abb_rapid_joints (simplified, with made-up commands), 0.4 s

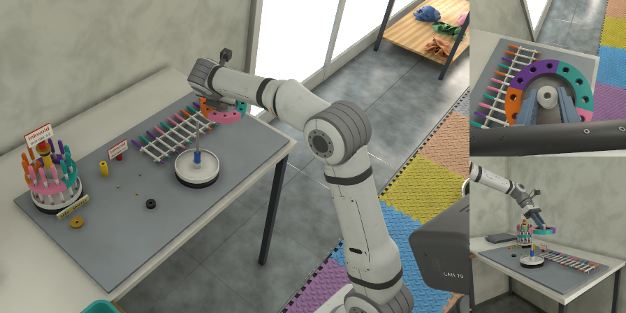R joints -3 26 82 -42 59 81, 704 -94 246, 33 -55 -77, -86 -50 -1, 28. Torso joints 341. Base. Camera -59 576 1033, 51 -49 -70, -64 -76 6
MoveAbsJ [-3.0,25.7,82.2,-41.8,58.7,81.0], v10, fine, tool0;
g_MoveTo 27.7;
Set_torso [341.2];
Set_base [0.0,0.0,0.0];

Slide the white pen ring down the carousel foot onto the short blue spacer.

MoveAbsJ [-11.1,26.0,77.3,-41.0,67.4,84.2], v300, fine, tool0;
g_MoveTo 23.3;
